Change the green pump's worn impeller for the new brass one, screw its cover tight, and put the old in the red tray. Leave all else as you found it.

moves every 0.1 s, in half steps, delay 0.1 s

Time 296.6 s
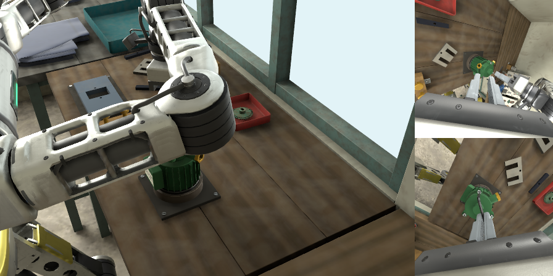C537 R481620430501600500518500598004e495572359 L479603473523571433524429433018e398587519

R513510518500428500500
R507518510500460500500
R504520505500482500500
R501516502
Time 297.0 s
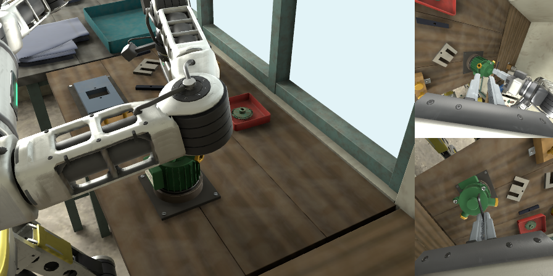C537 R484623433502600500472500596004e495575362 L479603473523571433524429433018e398587519

R500508500
hold
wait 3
R497500502502500499500
R492500506502500496500
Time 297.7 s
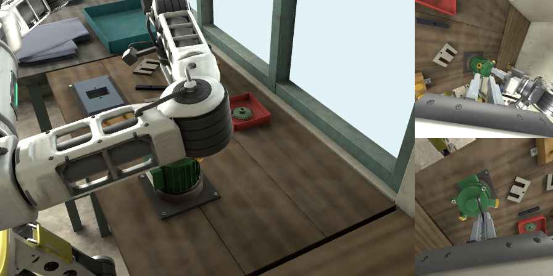C537 R484624433501600500472500596004e495576362 L479603473523571433524429433018e398587519

R484500509
R483502510502500496500
R489502508
R495502504
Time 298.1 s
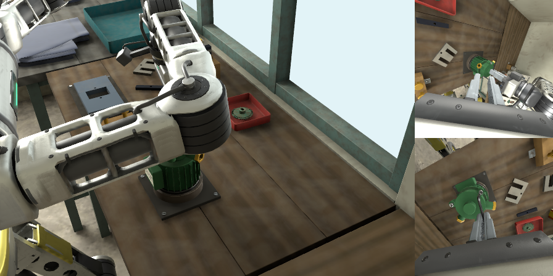C537 R481625435504600501471500596004e494576364 L479603473523571433524429433018e398587519

hold
R500502500
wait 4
R501502502
R501504502
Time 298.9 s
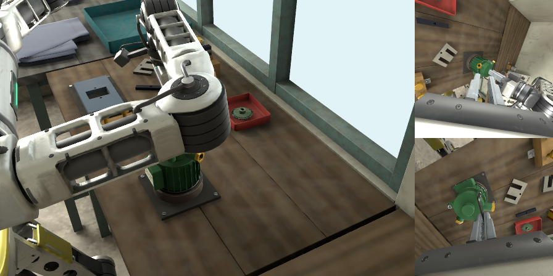C537 R480625435504600502472500596004e494576364 L479603473523571433524429433018e398587519

R502506499499502498500
R504506495500516497500
R504504489500530497500
R504502485500536500500
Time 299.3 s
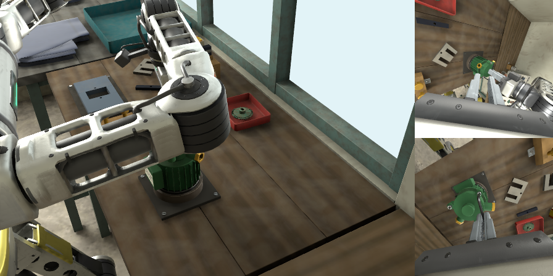C537 R481626435505600501476500597004e494576364 L479603473523571433524429433018e398587519

R501502484500538500500
R501502484500538500500
R499502486499536498500
R499502486499536498500
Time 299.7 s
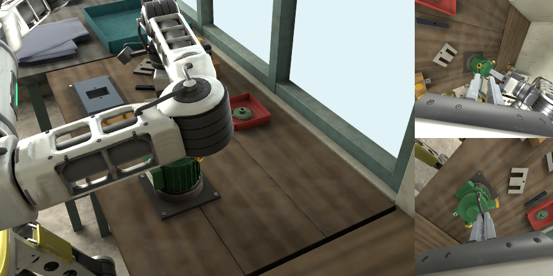C537 R481626432505600500504499600004e495576362 L479603473523571433524429433018e398587519

R498502487500536500500
R496502485500538500500
R495500486500538500500
R495500486500536500500
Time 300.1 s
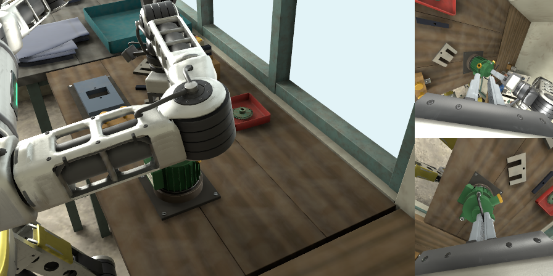C537 R481626429505600499531500595004e495575360 L479603473523571433524429433018e398587519

R493500488500536500500
R493500488498538501500
R490500487498538501500e500490493
R490500487500538500500
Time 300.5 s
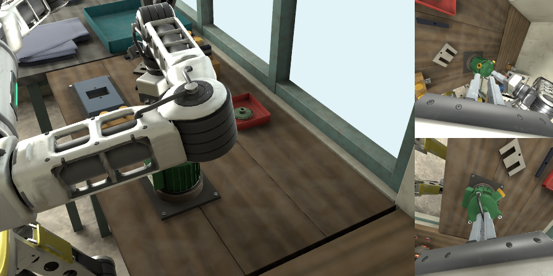C537 R479626426505600497555500583004e496575358 L479603473523571433524429433018e398587519

R489500488500540500500
R486500488498548501500
R482500486500556503500
R479502488501562502500
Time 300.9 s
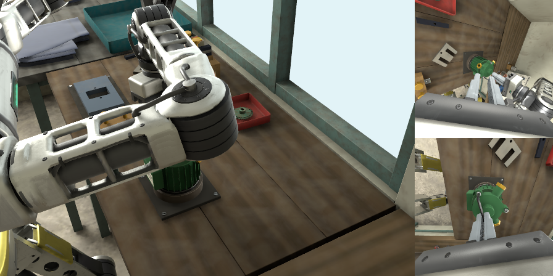C537 R477626423504600496578499563004e496573357 L479603473523571433524429433018e398587519

R477502490501564502500
R475502494501564502500
R475502496500564503500
R473502498500564503500
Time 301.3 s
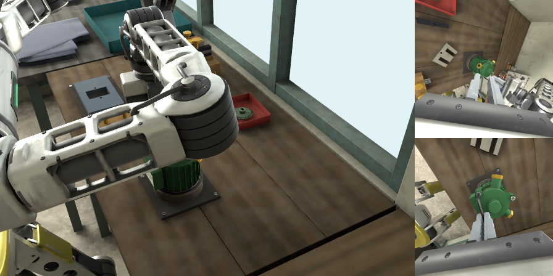C537 R473626421502600495597499523004e495571356 L479603473523571433524429433018e398587519

R473502500500560500500
R481502502500538500500
R488502501501516502500
hold
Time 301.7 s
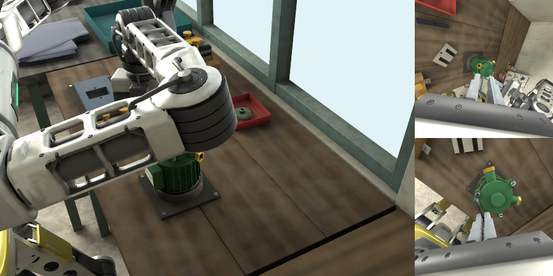C537 R469626421501600494599498486005e495570357 L479603473523571433524429433018e398587519

R494502502
R492502503500506503500
R488502504500520503500
R481502504501536502500
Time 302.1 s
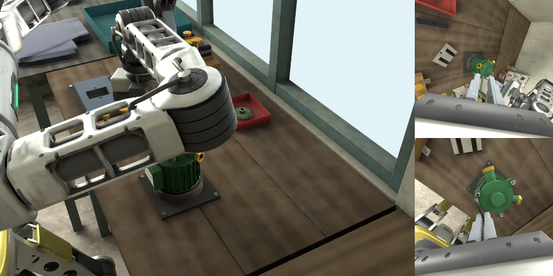C537 R469626421500600495599499484005e495570357 L479603473523571433524429433018e398587519

R478502507501544502500
R477502510501544502500
R482502509501530502500
hold
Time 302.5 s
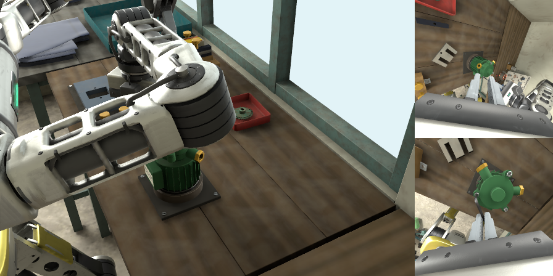C537 R466626421499600495591498458006e494568358 L479603473523571433524429433018e398587519

hold
hold
R497500502501482504500
R504500499501464504500
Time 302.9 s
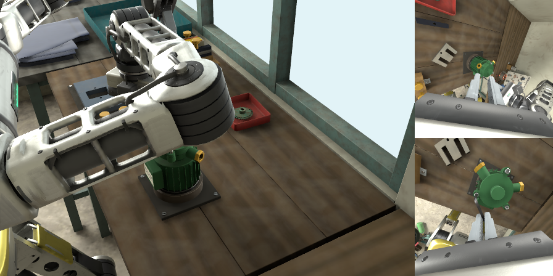C537 R466626422500600495589498454006e494568358 L479603473523571433524429433018e398587519

R509498498501466502500
R510494500501474502500
R507490500501484502500
R504488499500490500500e498488497 L500500497
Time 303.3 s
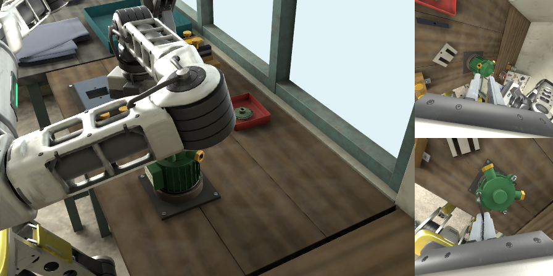C537 R467626421499600494597500477004e495570357 L479603473523571433524429433018e398587519

R503482500 L507502482
R503478500503500500500 L512504466500500500507
R515476504510512503500 L519508446e526498498
R529476506518526507500 L525508429e534496492
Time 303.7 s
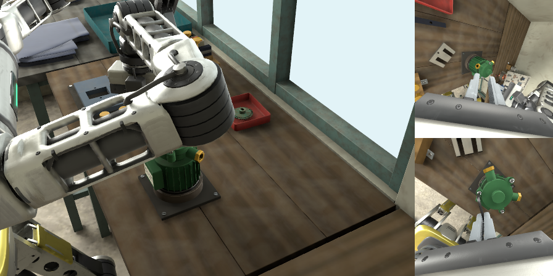C537 R468622421499600495598500481004e494567356 L480604470523571433524429433025e400587518

R546484508526540515500 L529508421e543496490
R558494511533550520500 L529510421e544498489
R564498512536552525500 L529510421
R562498513534552529500 L527508422
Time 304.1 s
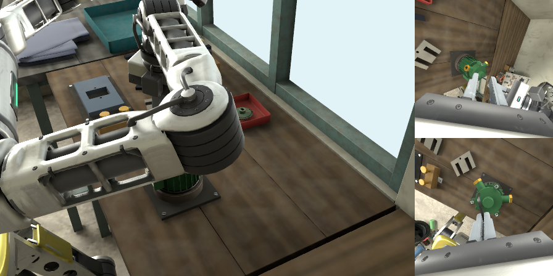C537 R477618423490598515588515456004e497570344 L486606454523571433524429433025e409586516

R562496513532552533500 L527510422
R564494512529550536500 L527510425
R563496511529546538500 L522508439e540492480
R561494512528544541500 L515504456e531494484
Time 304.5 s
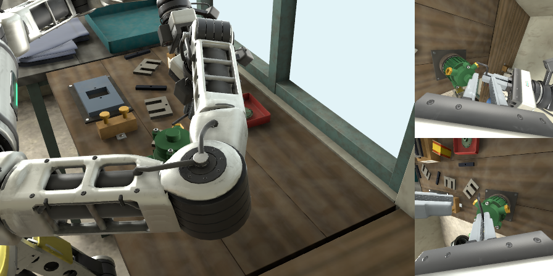C537 R491618426479587544559547434004e498580330 L492608437523571433524429433025e421587512

R549494509522534536500 L509500478e514498492
R536496505515522526500 L502500493
R518500504508512514500
hold
